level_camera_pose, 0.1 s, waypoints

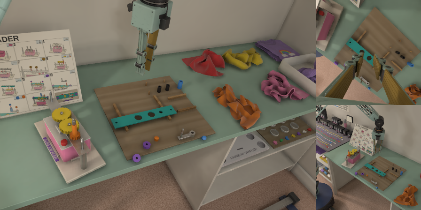R 27 537 816, -2 100 -2, 51 3 86, 34. Base. Camera 780, 10 66 75, 99 -14 0
R507634454498600498551503586034 B500500500

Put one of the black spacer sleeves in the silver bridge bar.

R517639467500600500550500587034
